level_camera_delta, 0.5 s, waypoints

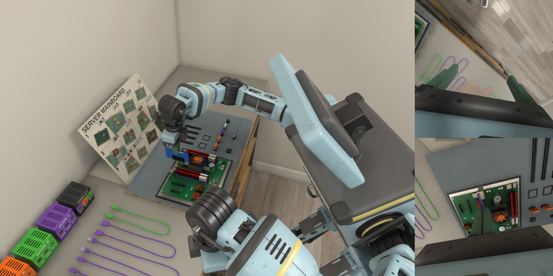R -115 794 761, 0 100 1, 33 -1 95, 0. L 10 647 269, 0 100 0, 18 0 -98, 110. Base. Camera 947, 0 69 72, 100 0 0

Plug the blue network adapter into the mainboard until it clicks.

R493537400500500500499 L500500500 B500500500
